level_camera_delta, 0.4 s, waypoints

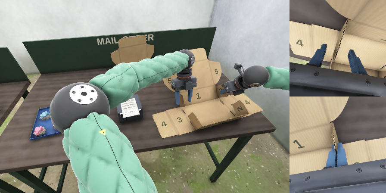R 413 534 617, -15 84 52, 96 0 28, 2. L 184 527 546, 8 96 -26, 96 0 29, 55. Base. Camera 1416, -2 67 74, 100 3 0

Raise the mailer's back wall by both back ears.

R500502498504500501498 L499500501500500500460 B500500500
